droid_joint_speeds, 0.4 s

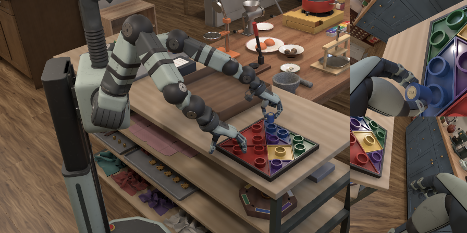R joints 158 -4 -49 126 -42 -5 -23, 433 -359 204, 0 0 -100, 100 0 0, 81, tips 13 -10 103, 18 89 104, 3 90 105, -11 90 102. L joints 112 -18 15 53 14 -21 0, 680 -18 81, 0 0 -100, -98 18 0, 23, tips 13 -19 104, 20 -54 105, 6 -55 105, -8 -36 47. Torso joints 735. Base. Camera 225 -1462 1039, 4 85 -53, 99 -10 -9

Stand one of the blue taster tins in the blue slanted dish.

[0.00, 0.00, 0.00, 0.00, 0.00, 0.00, 0.00, 0.00, 0.000, 0.000, 0.000, 0.000, 0.000, 0.000, 0.000, 0.000, 0.000, 0.000, 0.000, 0.000, -0.14, -0.04, -0.04, -0.16, 0.00, -0.04, -0.02, 0.90, 0.000, 0.000, 0.000, 0.000, 0.000, 0.000, 0.000, 0.000, 0.000, 0.000, 0.000, 0.000, 0.000, 0.000, 0.000, 0.000]
